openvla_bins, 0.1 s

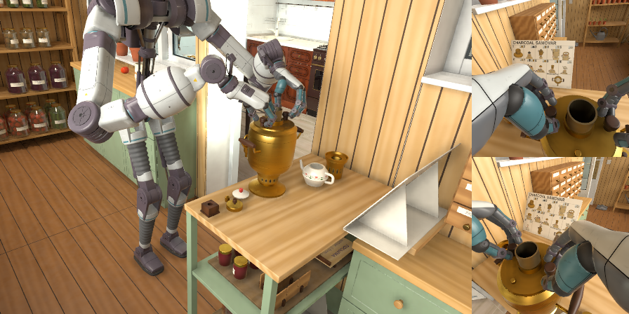R 91 -135 1225, 25 57 78, 84 28 -47, 28, tips 21 34 153, 34 83 155, 9 82 154. L 186 -168 1301, -21 98 1, -93 -21 32, 27, tips 21 -35 153, 33 -82 154, 9 -82 154. Base. Camera 708, 5 -90 -43

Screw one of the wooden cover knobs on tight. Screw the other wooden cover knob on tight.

128 128 128 129 110 119 60 128 128 128 128 128 128 128 128 128 128 128 128 128 109 119 58 128 128 128 128 128 128 128 128 128 128 128 128
